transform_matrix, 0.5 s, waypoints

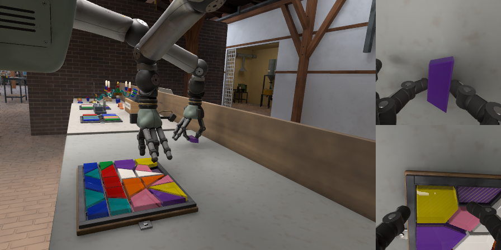R 371 116 53, -2 -9 -100, 0 -100 9, 73, tips 0 -46 145, 23 102 130, 0 45 147, -23 103 129. L 670 307 38, -4 0 -100, 98 -19 -4, 23, tips 0 22 145, 23 -79 145, 0 -19 146, -23 -86 142. Base. Camera 69 -568 298, 54 82 -19, 84 -54 5
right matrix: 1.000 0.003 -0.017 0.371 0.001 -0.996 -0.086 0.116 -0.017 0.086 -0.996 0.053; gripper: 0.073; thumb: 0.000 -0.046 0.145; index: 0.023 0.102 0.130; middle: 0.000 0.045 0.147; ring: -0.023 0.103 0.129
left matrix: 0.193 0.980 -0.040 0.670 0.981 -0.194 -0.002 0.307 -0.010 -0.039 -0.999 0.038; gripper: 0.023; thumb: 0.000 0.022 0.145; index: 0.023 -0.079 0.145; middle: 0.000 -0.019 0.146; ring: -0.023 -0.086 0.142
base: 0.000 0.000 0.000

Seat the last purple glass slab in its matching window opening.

right matrix: 0.999 -0.029 -0.015 0.396 -0.030 -0.997 -0.074 0.064 -0.013 0.074 -0.997 0.082; thumb: 0.000 -0.047 0.145; index: 0.023 0.103 0.129
left matrix: 0.185 0.981 -0.060 0.615 0.983 -0.185 -0.007 0.288 -0.018 -0.058 -0.998 0.080; gripper: 0.008; thumb: 0.000 0.012 0.141; index: 0.023 -0.078 0.145; middle: 0.000 -0.002 0.140; ring: -0.023 -0.089 0.140
